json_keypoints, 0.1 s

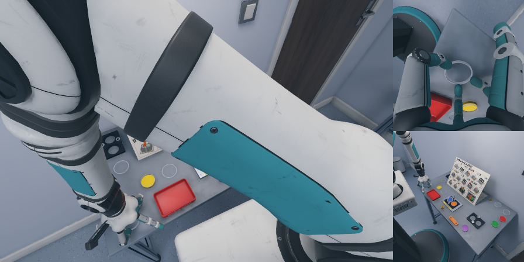R 330 343 13, 0 0 -100, 96 -28 0, 50, tips 0 -33 135, 96 -31 142, 19 27 135, -20 27 135, -102 -33 138. Base. Camera 96 205 687, 57 -25 -78, -40 -92 0
{"arm": {"points": [329.6, 343.5, 132.8, 296.3, 353.3, 12.6, 363.9, 333.5, 12.9], "thumb": [0.0, -33.0, 135.3], "index": [95.6, -30.9, 141.9], "middle": [19.5, 26.8, 134.6], "ring": [-19.9, 27.0, 135.1], "little": [-102.1, -33.1, 138.4]}, "base": [0.0, 0.0, 0.000]}

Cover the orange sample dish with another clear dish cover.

{"arm": {"points": [329.9, 343.5, 146.8, 304.1, 351.2, 26.6, 356.9, 335.7, 26.9], "thumb": [0.0, -26.5, 131.8], "index": [90.6, -29.7, 144.0], "middle": [15.4, 21.8, 132.0], "ring": [-15.9, 21.5, 132.2], "little": [-100.0, -32.7, 139.9]}, "base": [0.0, -0.1, 0.000]}
